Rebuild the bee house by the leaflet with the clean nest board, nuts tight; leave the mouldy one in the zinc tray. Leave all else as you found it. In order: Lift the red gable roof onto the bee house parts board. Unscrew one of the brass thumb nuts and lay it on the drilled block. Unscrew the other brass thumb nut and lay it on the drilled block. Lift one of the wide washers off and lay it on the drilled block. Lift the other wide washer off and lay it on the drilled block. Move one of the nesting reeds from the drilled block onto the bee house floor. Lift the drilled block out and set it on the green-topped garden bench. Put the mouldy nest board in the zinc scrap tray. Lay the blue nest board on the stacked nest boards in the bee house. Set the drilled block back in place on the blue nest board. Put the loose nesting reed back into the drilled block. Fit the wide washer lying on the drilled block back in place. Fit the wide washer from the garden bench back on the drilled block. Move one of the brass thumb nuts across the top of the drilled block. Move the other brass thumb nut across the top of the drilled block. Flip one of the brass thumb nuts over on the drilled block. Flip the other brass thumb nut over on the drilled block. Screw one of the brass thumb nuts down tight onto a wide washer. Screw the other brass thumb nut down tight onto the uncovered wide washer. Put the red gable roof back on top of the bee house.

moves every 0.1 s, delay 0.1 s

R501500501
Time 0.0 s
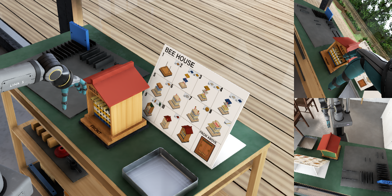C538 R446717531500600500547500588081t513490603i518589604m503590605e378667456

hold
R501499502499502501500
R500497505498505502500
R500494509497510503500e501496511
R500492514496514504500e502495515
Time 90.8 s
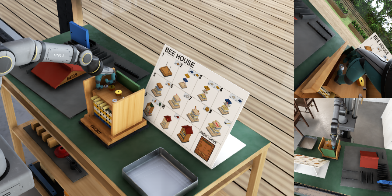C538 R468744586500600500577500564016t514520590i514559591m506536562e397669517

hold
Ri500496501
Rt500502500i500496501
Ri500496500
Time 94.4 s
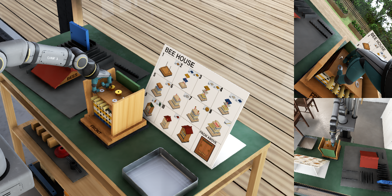C538 R466742579500600500577500564016t514519591i514559592m505536563e393667512

R520482481
R519491483
hold
hold
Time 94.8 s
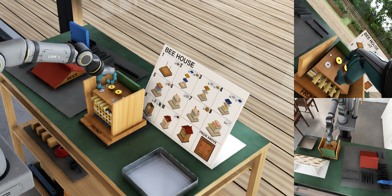C538 R471736574500600500577500564016t514519591i514559592m505537563e392666510

R501500499
hold
R501498499
R501486499
R501470497
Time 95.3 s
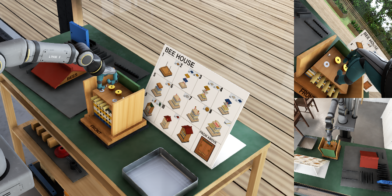C538 R471735573500600500577500564016t514519591i514559592m505537563e393666510

R498452490
R495441483
R493442481
R494451483
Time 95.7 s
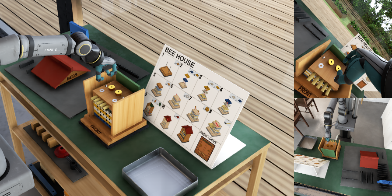C538 R471722570500600500577500564016t514519591i514559592m505537563e388665508

R497469489
hold
hold
hold
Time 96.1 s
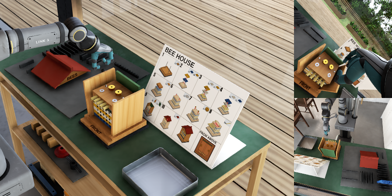C538 R469708566500600500577500564016t514519591i514559592m505537563e385664505

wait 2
Rt500500501i500501501
Rt501495506i500507508m500500509
Rt500485513i501519513m499508527
Rt502475512i503526511m499532540
Rt500475506i505521504m501552532
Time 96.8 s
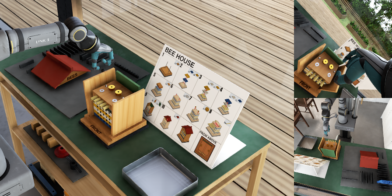C538 R469708566500600500577500564025t514514597i514567600m505536573e385664505

Rt498484501i505511500m501540518
Rt498492499i504503499m502527503
hold
Rm500506499
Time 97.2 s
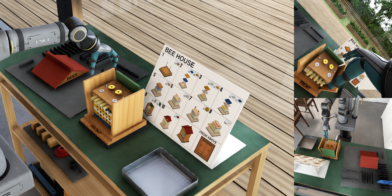C538 R469708566500600500577500564081t513490603i519587605m505584606e385664505

B499503500
B495511500
B490524500
B485537500
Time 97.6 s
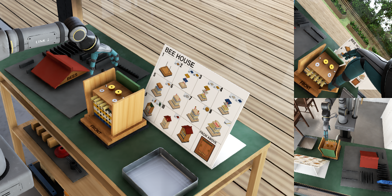C538 R468709566500600500577500564081t513489603i520589604m505589605e383664506

B480548500
B477556500
B475560500
B474562500
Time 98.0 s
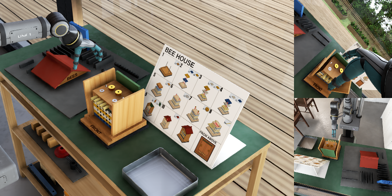C538 R451709575500600500577500564081t513489603i520589604m505589605e366664515

B475560500
B477556500
B480548500
R502500499 B484538500
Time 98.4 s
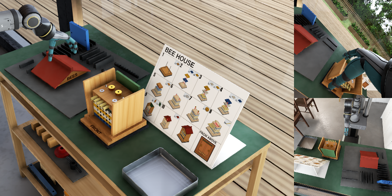C538 R427708588500600500577500564081t513489603i520589604m505589605e343664527

B490525500
B496512500
hold
hold
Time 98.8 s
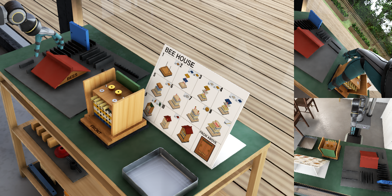C538 R416708594500600500577500564081t513489603i520589604m505589605e332664533

hold
hold
R501502500
R501508499e500508500
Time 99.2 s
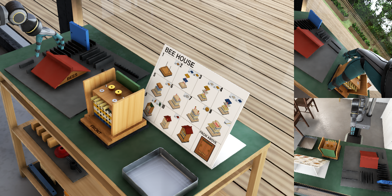C538 R417708594500600500577500564081t513489603i520589604m505589605e333664533

R501517499e500517500
R500526500e500525500
R501530500e500527500
R501531500e500526500
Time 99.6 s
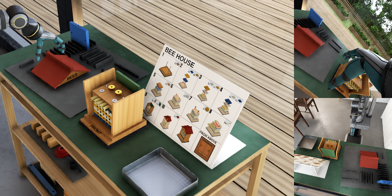C538 R417713594500600500577500564081t513489603i520589604m505590605e333668533

R501527500e500525500
R500519500e500525500
hold
hold
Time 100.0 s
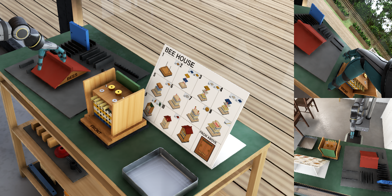C538 R417723594500600500577500564081t513489603i520589604m505590605e333677533

hold
hold
R501501500
hold
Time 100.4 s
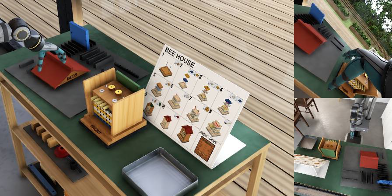C538 R417724594500600500577500564081t513489603i520589604m505590605e333679533

R502501498502502502500t500504501i500493501m500496500
R506502492506508507500t500509501i500487501m500491500
R511505484512517513500t500512501i500486501m500488500
R516508476519526520500t500514500i500488500m500488500
R519511470525533525500t500512500i500489500m500488500
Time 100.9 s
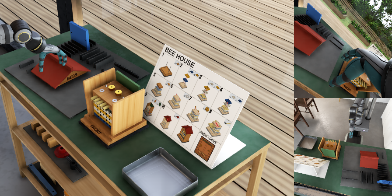C538 R418725591493600506582502558070t513497604i520577605m505582605e334679533

R521512466528538528500t499512500i500489500m500488500
R522513465528540529500t500514500i500488500m500488500
R521513465527541529500t500512500i500488500m500488500
R520515466527541529500t500511500i500494500m500488500
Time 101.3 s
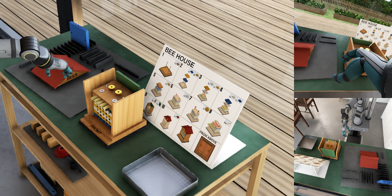C538 R424728582474586544596518521041t513512605i520564606m505567606e337680531

R519515467527542529500t500503500i500495500m500494500
R519515469527542528500t500503500m500495500
R521516473527542528500t500500499m500499500
R523518477527543527500t500505499i499497499m500496499
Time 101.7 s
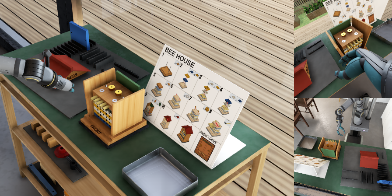C538 R431732571480556581585551485024t513520605i520556606m505557606e340681529

R525519481527543526500t500502500i500500499m500499500
R525520483526544525500t500502500i500499499m500498499
R525520485527544525500t500505499i500498500m500497499
R525520486527544524500t500499500i500502501m500501500
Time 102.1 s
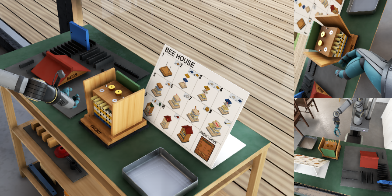C538 R441738565515524596551581472019t513523604i520554605m505555605e344682529

R525518488528543522500t500499501i500502501
R524517489527541520500t500498501
R520514491523535516500
R515511494517527512500
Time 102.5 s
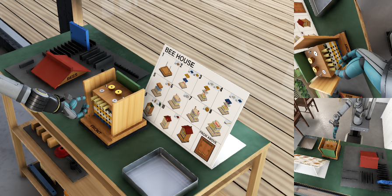C538 R451744560559504581513598486020t513523605i520556605m505555605e347683529

R509506497509516507500
R504502499504507503500
hold
hold
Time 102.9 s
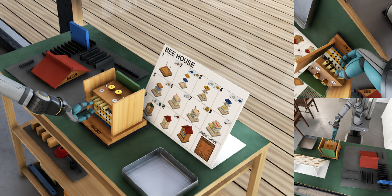C538 R456746557577500564500600500020t513523605i520556606m505555605e349684530

hold
R507499506t500502500i500499500
R514499513t500501500m500499500
R519500518
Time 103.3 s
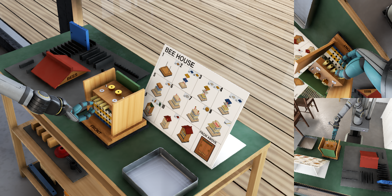C538 R457746558577500564500600500019t513524605i520555606m505555605e349684530

R519500518500499500500i500499500
R513500512
hold
hold
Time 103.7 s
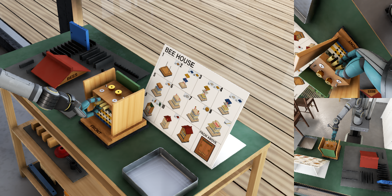C538 R463746564576500565500600500018t513524605i520554606m505555605e354687532

R500500501t500503500i500497500m500498500
Rt500505500i500494500m500495500
Rt500505500
Rt500505500i500494500m500495500
Rt500505500i500494500m500495500
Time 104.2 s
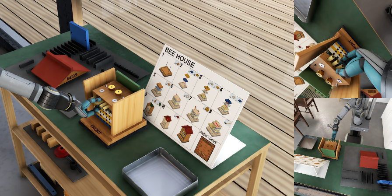C538 R463746564576500565500600500010t513528605i520550606m505551605e354687532

Rt500505500i500494500m500495500
Rt500500499i500499499m500495500
Rt500505498i499496498m500499499
Rt501509497i499495498m500498498
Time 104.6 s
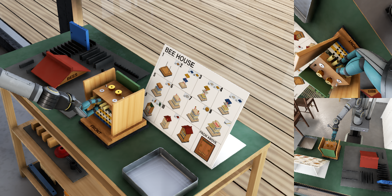C538 R463746564576500565500600500004t513529605i521546607m505547606e354687532

Rt501511497
Rm500497498
Ri498495498
Rt501508497m500496498
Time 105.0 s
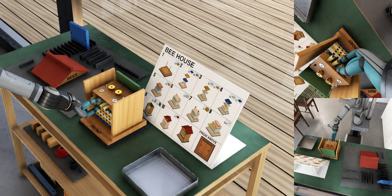C538 R463746564576500565500600500002t513532604i521545606m505547605e354687532

hold
hold
R490500491
R478499481
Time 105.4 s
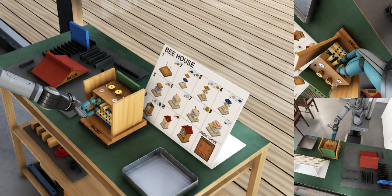C538 R463746564576500565500600500002t513531604i520546606m505547605e354687532

R466499471
R461499467
R459500465
R460499464
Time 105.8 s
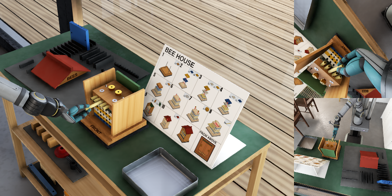C538 R451746554576500565500600500002t513531604i520545606m505547605e346683529

R464498462
R472496461
R494492460
R516487461
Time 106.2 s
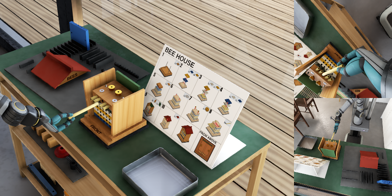C538 R439745541576500565500600500002t513531604i520545606m505547605e336680526

R529486465
R529487471
R519492481
R509496491
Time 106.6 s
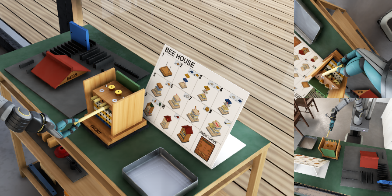C538 R447741529576500565500600500002t513531604i520545606m505547605e342681524

hold
hold
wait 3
R500500501
hold
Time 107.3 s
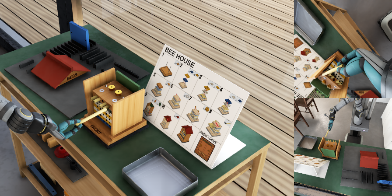C538 R449740528576500565500600500002t513531604i520545606m505547605e344682524

hold
R512500511499500500500
R524500521
R538500532499500501500
R543501536499500502500
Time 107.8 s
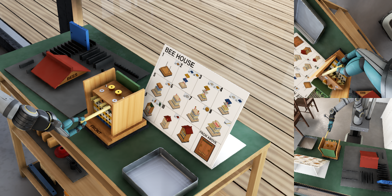C538 R453740532576501565500600499002t513531604i520546606m505547605e346683525

R544505537498500502500
R539511535
R527523524
R513534513500500500500
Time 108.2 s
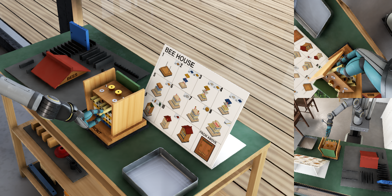C538 R468743544576504565497600497002t513531604i520546606m505547605e357688528

R504539504
R500537502
R499529500
R499521501t500506499i499496499m500497499
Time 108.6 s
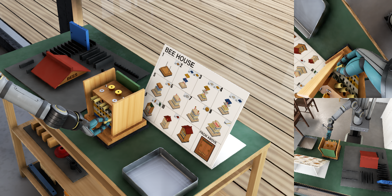C538 R470755547575503565498600498002t513531604i520546606m505547605e363693528

R499512500t500502500i500499500m500499500
Rt500499500i500501500m500501500
Rm500501500
Rt500498499i499502499m500502499
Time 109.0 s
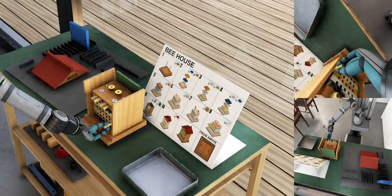C538 R470760547576503565498600498004t513530605i521547606m505548605e365694528

Rt500497500i500502500m500503500
Rt500494500i500507500m500506500
Rt500492500i500511499m500507500
Rt500494500i499508499
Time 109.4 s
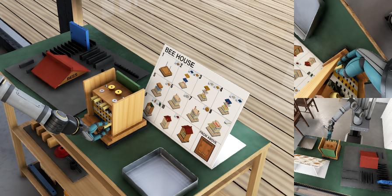C538 R470760547576503565498600498013t513526604i521551606m505552605e365694528

Rt500497500m500503500
Ri500501500
Ri500499500
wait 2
R493498494
R485497487
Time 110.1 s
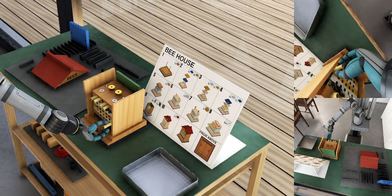C538 R470760547576503565498600498022t513522604i520556605m505556605e365694528

R479495482
R478495482
R485497488
hold
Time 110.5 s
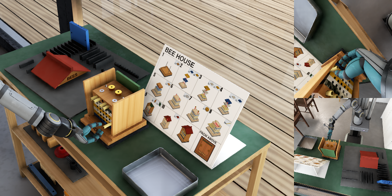C538 R463759542576503565498600498022t513522604i520556605m505556605e361691526

R499500499
hold
hold
Rt500499500i500502501
Rt499492501i499510502m499494497
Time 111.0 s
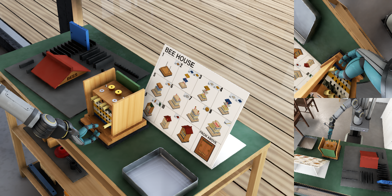C538 R462758540576503565498600498022t513522604i520556605m505556605e359690526

Rt500481502i497521502m499484482
Rt500472500i496528499m500482468
Rt500474498i495523497m500488465
Rt500484497i495513497m501495475
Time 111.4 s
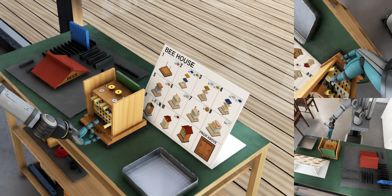C538 R462758540576503565498600498046t512501606i517581607m504539581e359690526

Rm501498490
Rm500499495
hold
R500499501t501505501i500490501
R500497503499500501500t500511501i500485501m500500499
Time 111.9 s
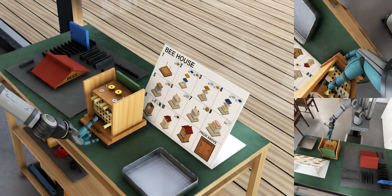C538 R462758540576503565498600498060t512490603i513589604m505536563e359690526

R499496505499499501500t500513501i500485501
R499494507498499502500t500512500i500487500
R499494508498498502500t500511500i500487500
R499492509498498502500t500512500i500488500
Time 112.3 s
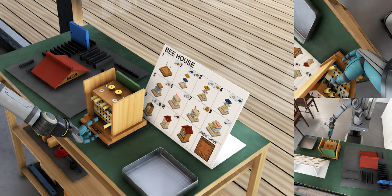C538 R461757541575505566496600496039t513503605i513572605m505536562e359689526

R499492510498498502500t500512500i500488500
R499491511498498503500t500510500i500488500
R499490512497498503500t500509500i500495500
R499488514497497503500t500510500i500495500
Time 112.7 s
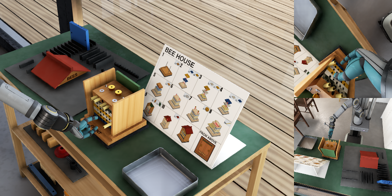C538 R461755545573509567494600494019t513516605i513557605m505536562e357688528

R498488514497497503500t500501499i500497499
R498488515497497504500t500504498i501491498m500500498
R498488515497497504500t500503500i500499500m500501500
R498487515496497503500t500503500i500499500
